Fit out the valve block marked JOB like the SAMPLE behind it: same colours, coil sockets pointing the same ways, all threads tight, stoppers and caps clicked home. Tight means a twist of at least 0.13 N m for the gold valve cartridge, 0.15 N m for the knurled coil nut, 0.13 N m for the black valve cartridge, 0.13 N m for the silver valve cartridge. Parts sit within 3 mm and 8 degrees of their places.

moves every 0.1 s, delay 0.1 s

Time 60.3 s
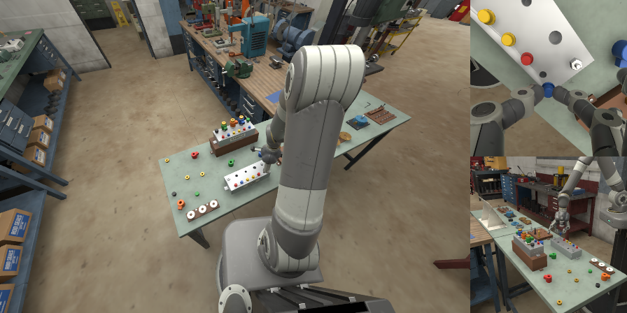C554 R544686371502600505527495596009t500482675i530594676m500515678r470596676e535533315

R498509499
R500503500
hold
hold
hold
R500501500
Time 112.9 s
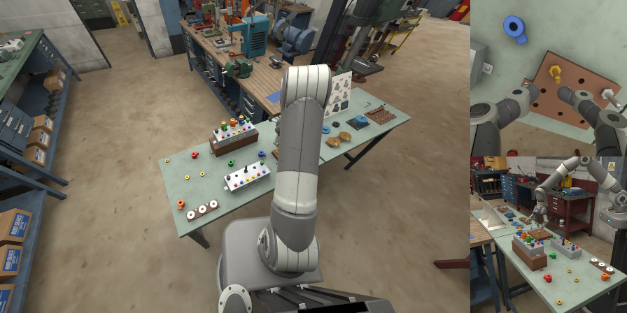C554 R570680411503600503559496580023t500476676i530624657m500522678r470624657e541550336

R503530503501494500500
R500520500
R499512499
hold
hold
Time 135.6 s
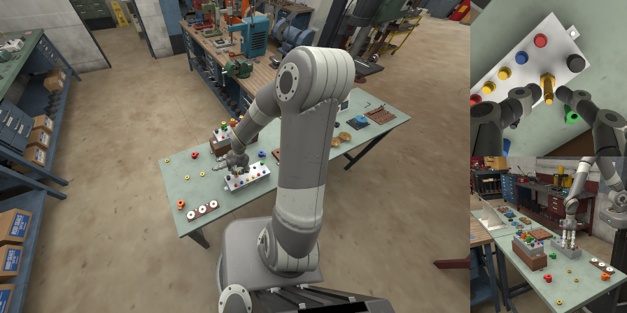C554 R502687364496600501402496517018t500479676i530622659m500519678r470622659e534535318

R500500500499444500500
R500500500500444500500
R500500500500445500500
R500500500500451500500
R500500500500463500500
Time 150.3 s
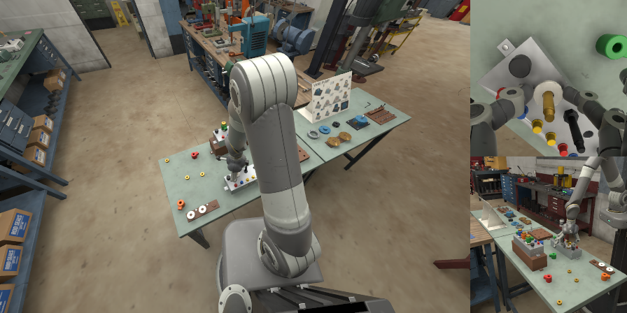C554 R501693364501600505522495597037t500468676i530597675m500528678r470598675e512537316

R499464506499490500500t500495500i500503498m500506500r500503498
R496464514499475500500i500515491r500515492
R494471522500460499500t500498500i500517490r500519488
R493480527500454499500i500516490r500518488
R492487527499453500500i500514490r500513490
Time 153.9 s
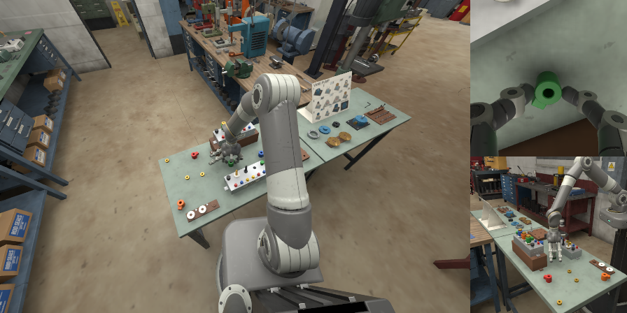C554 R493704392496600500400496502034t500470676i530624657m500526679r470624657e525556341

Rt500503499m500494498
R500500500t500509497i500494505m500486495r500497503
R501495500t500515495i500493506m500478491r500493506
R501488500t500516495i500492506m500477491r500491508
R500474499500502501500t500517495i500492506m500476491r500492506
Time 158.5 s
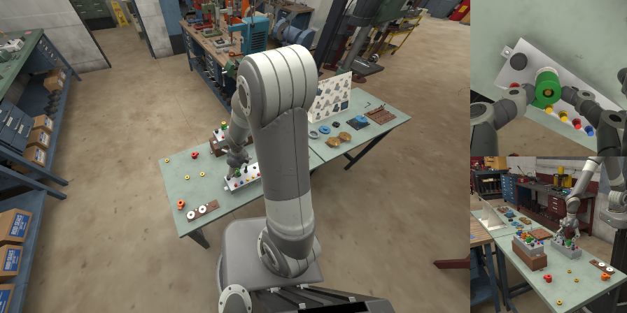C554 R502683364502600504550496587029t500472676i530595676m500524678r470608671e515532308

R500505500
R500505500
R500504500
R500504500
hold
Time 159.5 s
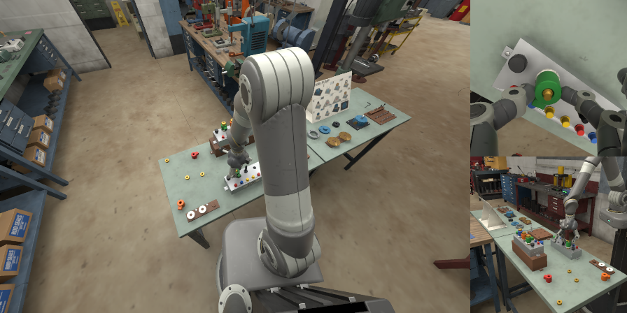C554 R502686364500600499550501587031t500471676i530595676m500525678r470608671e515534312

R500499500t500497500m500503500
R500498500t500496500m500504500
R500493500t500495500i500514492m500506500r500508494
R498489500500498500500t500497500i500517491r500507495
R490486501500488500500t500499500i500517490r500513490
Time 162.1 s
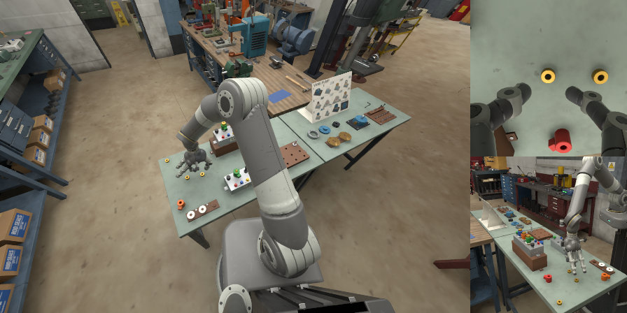C554 R448695373501600500402501479044t500465676i530624657m500533678r470625657e504555333

R500510500t500503500i500500499m500497500r500500499
R500517500t500505499i500499501m500493498r500498501
R500523500t500500501i500501499m500501501r500501499
R500524500t500500501m500501500
R501521500t500499500
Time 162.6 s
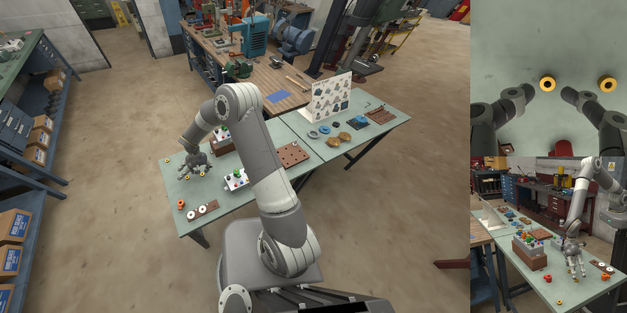C554 R448704373501600500402501480034t500469676i530624657m500527677r470624657e501559336

R500514500
R500508500m500500501
hold
R501502500
hold
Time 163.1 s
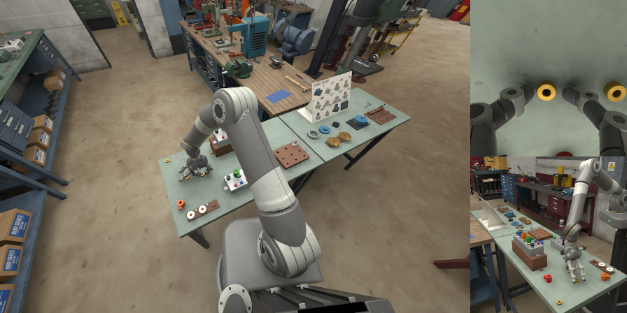C554 R448709373501600500402501480036t500469676i530625657m500528678r470625656e499563338

Rm500501500
Rt500504500m500497500
Rm500496500
Rt500504500
Rt500504500m500496500
Rt500504500m500496500
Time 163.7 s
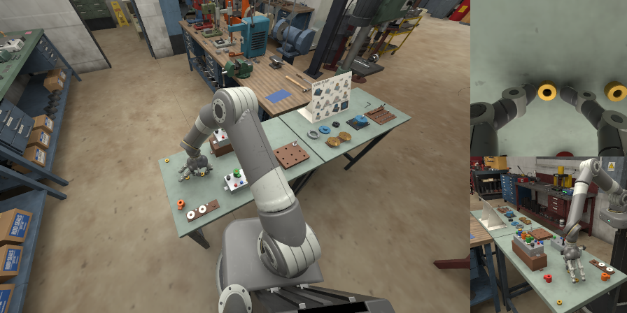C554 R448709373501600500402501480030t500472676i530625657m500525678r470625656e499563338

R501502499500499500500t500504500
Rt500504500m500496500
Rt500505500m500496500
Rm500501500
R500502500500499500500t500502499i500499501m500497499r500499501
Rt500505498i500494505m500491497r500494505
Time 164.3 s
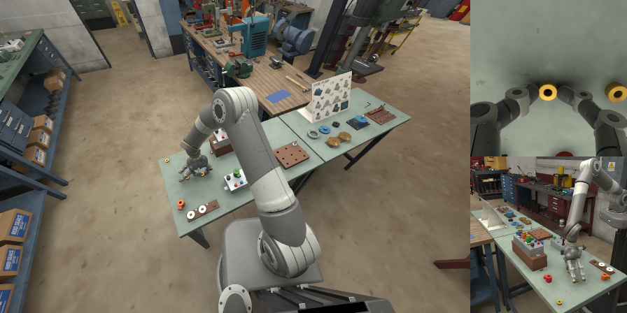C554 R448709373501600501402501479023t500475676i530625657m500521678r470625656e499563338

R499497499t500508497i500493506m500485495r500493506
R501490499i500492506r500492506
R504477499500496500500t500510497i500492506r500492506
R510465499500490500500i500492506r500492506
R522460497500479500500i500492505r500492505
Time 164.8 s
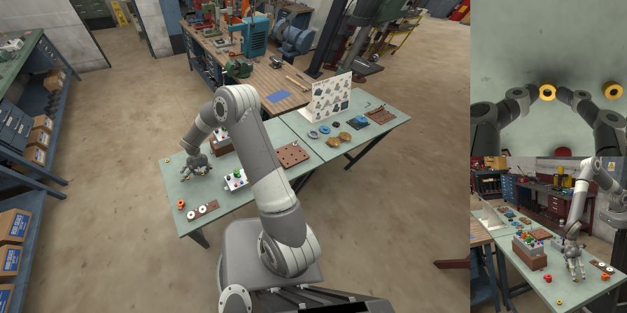C554 R449704373501600501403502475020t500476676i530615664m500519677r470616664e501559336

R534462494499468500500i500492505r500492505
R542469493499460500500i500492505r500492505
R545477492500456500500i500492505r500492505
R545482492500455499500i500492505r500492505
R545483493499456499500i500494503r500492504
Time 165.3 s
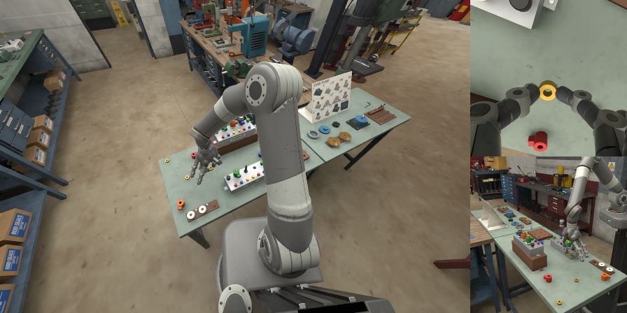C554 R467686370500600502436501423020t500476676i530603672m500519677r470604672e522544329

R544483493499458499500
R542484493500459499500
R540486493500461500500i500498501r500498501
R538488494499463500500
R533494495499468499500
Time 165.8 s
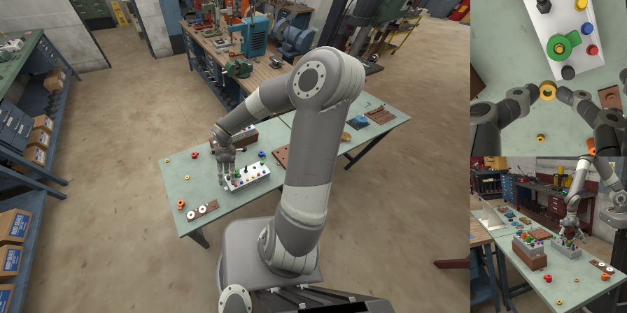C554 R490677366499600502511502401020t500476676i530597675m500519677r470596676e543536320

R525502496499476499500
R514506497500485500500
R505507499500494500500
hold
R499502500
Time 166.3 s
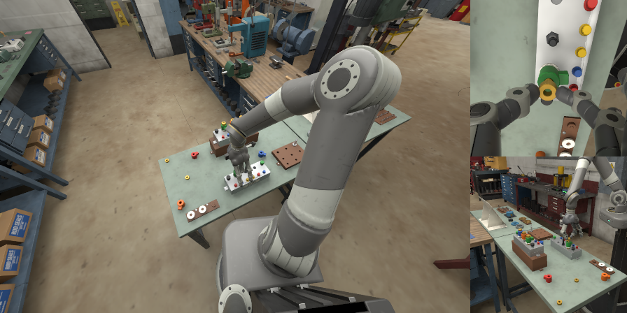C554 R502677364499600502549502413020t500476676i530596676m500519677r470595676e552535317

hold
hold
hold
R501501500
R501503500
R500505500
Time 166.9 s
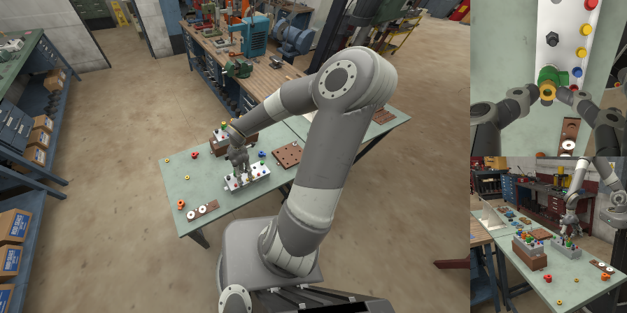C554 R502678364499600501549502413020t500476676i530596676m500519677r470595676e552536318

R500505500
R500504500
R500504499
R500503500
R500502500
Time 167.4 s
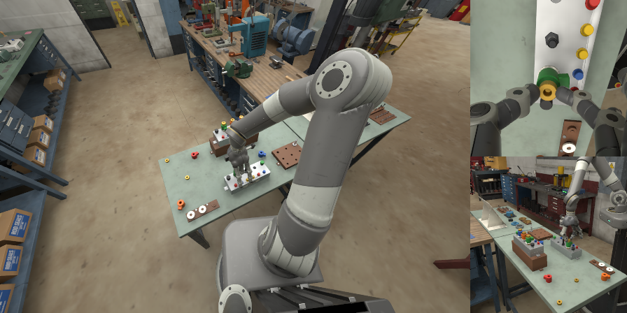C554 R502680364499600501548502413019t500477675i530596676m500519677r470595676e551537319

hold
hold
R500501500499500499500t500506498i500499500m500490497
R500501500498500499500t500502499i500499500m500497499
Rt500499500i500501500m500501500
R501502500t500497500i500501500m500502500
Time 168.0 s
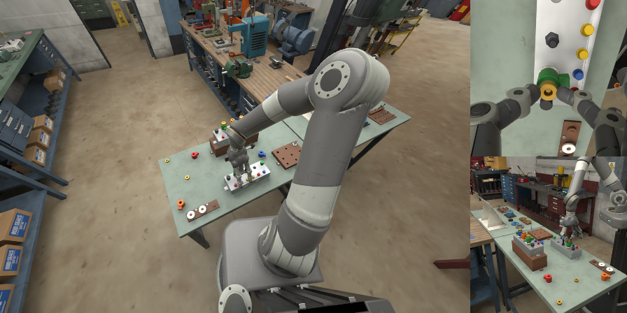C554 R502680364500600501549501413020t500477675i530595676m500521678r470595676e551537320

Rt500496500m500503500
R500502500
hold
Ri500509495m500502500r500510495
Ri500516491r500517491
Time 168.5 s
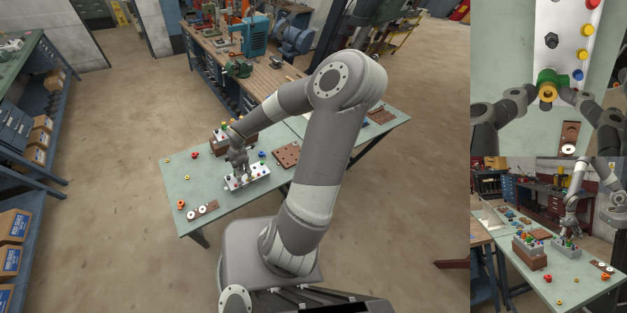C554 R502681364500600500549500413028t500473675i530596676m500524678r470595676e551538321

Rt500499501i500520487r500519489
Rt500503501i500521485m500496500r500521485
Rm500495500
R500500500500501500500t500505500m500495500
R500500500500504500500t500505500m500495500
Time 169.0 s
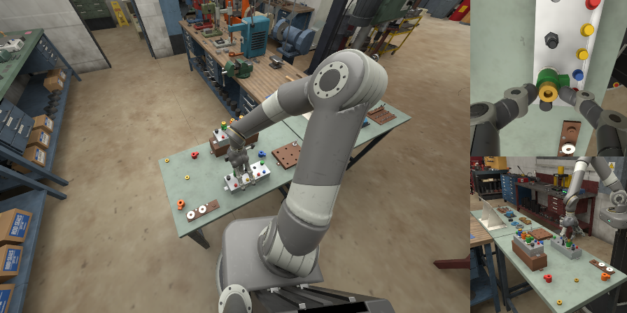C554 R502681364500600500549500413025t500474676i530622659m500522678r470622660e551538321

R500500500500508500500t500502499m500497499
R500500500500517500500t500506497i500498502m500490496r500499501
R500500500500528500500t500511496i500494505m500483493r500494505
R500500500500540500500t500512496i500490508m500482493r500490508
R500499500500549500500t500512496m500482493
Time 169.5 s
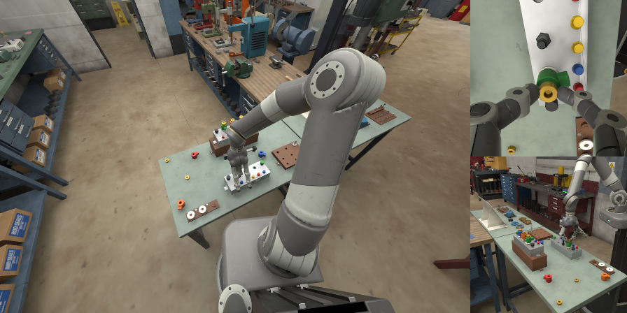C554 R502681364500600500523500403020t500477676i530622659m500520678r470622660e549537320

R500499500500554500500i500492506r500492506
R500500500500556500500i500492505r500492505
R500499500500556500500i500492505r500492505
R500499500500556500500i500492505r500492505
R501499500500556500500i500492505r500492505
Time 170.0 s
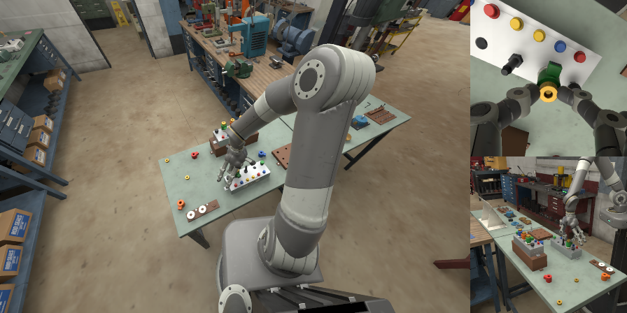C554 R502681364500600500429500430020t500477676i530608669m500520678r470608670e540534317

R500499500500555500500i500492504
R500500500500555500500
R501499500500556500500i500496502
R500499500500556500500i500496502
R500500500500556500500
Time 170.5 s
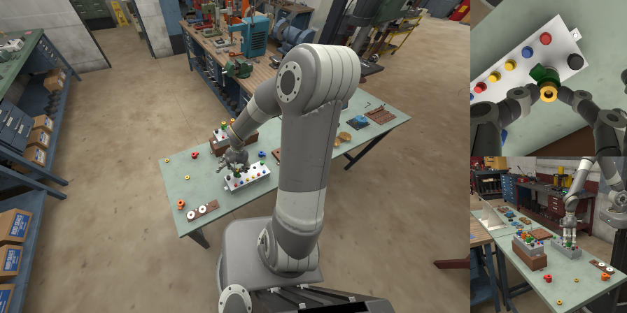C554 R502681364500600500405500530020t500477676i530598675m500520678r470600675e531532314

R501499500500556500500
R500499500500556500500
R500500500500555500500
R501499500500556500500
R500499500500556500500
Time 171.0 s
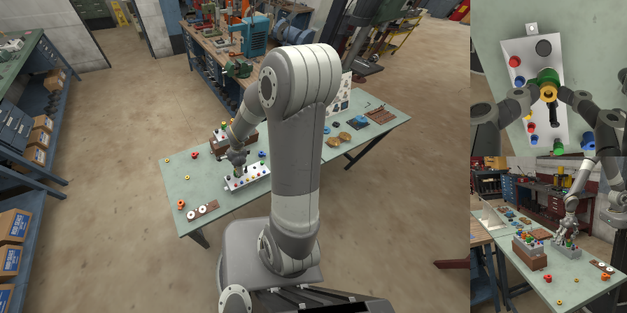C554 R502682364500600500482500598020t500477676i530595676m500520678r470600675e523531311

R500500500500555500500
R500499500500555500500
R500499500500556500500
R500500500500556500500
R500500500500555500500
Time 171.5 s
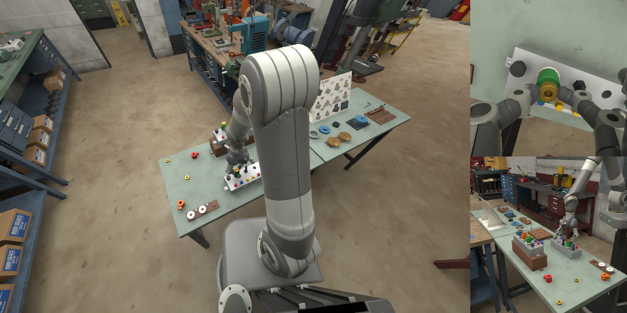C554 R502682364500600500579500562020t500477676i530595676m500520678r470600675e514532308

R500499500500556500500
R500499500500556500500
R500500500500556500500
R500500500500555500500
R500499500500555499500
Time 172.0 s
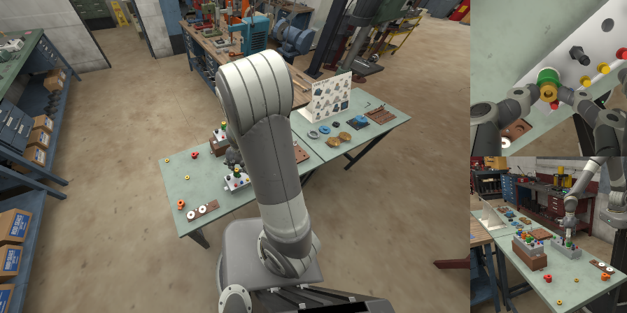C554 R502682364500600500591500459020t500477676i530595676m500520678r470600675e505533305

R500499500500556499500
R500500500500556500500
R500500500501554500500
R501500500500544500500e474510490
R500499500500532500500e471512490
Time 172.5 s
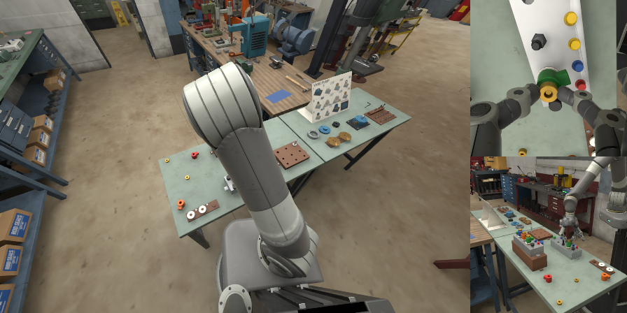C554 R502682364500600500508500400020t500477676i530595676m500520678r470600675e494536301

R500499500500517499500
hold
R501499500500500500500
hold
hold
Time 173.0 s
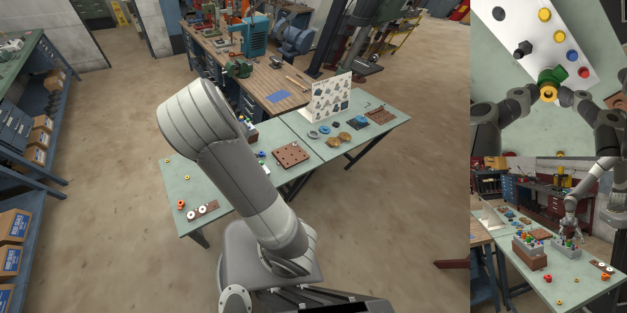C554 R502682364500600500478500403020t500477676i530595676m500520678r470600675e486540299

hold
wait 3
Rt500506498m500490497e497501498
R501499500500499500500t500501500m500499500e495502497
R501499500500495500500t500499500m500501500e496502498
R501499500500490500500t500497500m500502500e499500499
